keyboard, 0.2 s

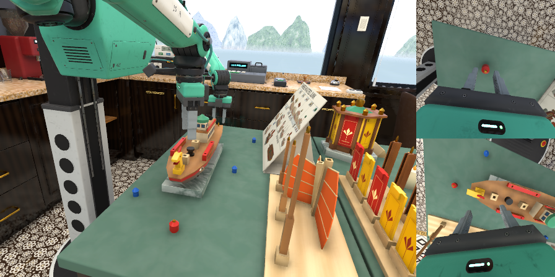R -40 201 571, 0 100 0, -26 0 97, 66. L 69 349 1147, 1 100 0, 98 -1 -20, 37. Base. Camera 1200, 2 36 93, 100 -4 0

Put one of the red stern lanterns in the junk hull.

L> f13 s1
